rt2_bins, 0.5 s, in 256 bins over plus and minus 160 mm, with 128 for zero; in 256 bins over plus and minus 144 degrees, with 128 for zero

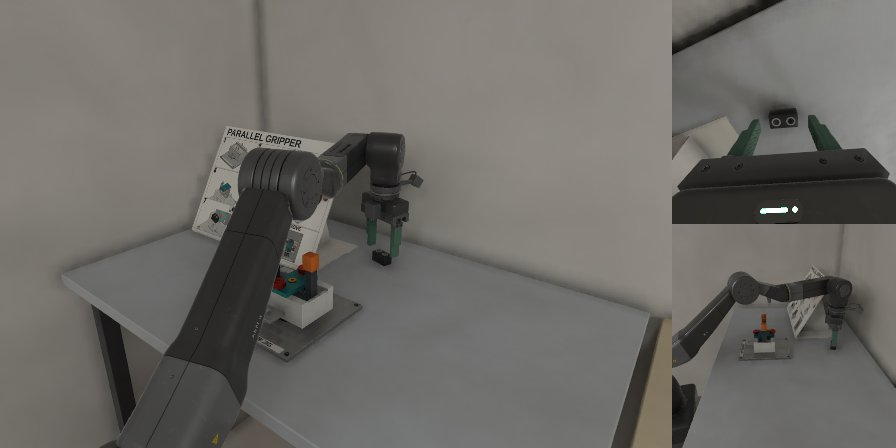R 775 -13 842, 0 0 -100, -49 -87 0, 68. Base. Camera -154 -327 1284, 84 39 -37, 42 -91 0

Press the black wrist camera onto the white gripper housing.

0 128 128 113 128 128 128 97 128 128 128
